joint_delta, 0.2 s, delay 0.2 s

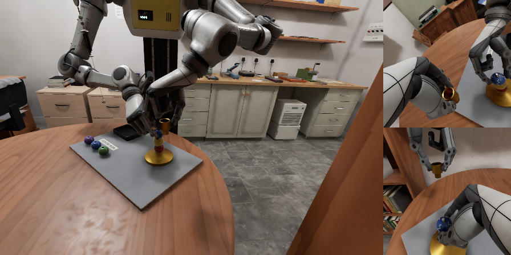R joints 19 23 -62 100 -10 -48 103, 541 49 119, 9 62 -78, 99 -14 0, 19, tips 14 25 135, 16 73 136, 7 47 80, -11 44 71. L joints 51 38 -54 90 82 -60 -34, 656 85 206, 0 0 -100, -14 99 0, 22, tips 15 -32 134, 25 -71 135, 7 -68 135, -11 -47 60. Torso joints 857. Base. Camera 1071 120 392, -90 8 -43, 5 100 6

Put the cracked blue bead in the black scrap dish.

R500500500500500500500484t502515496i502486496m500500497r500500497 L500500500500500500500485t500490498i499506498m500504498r500500500 B500500500
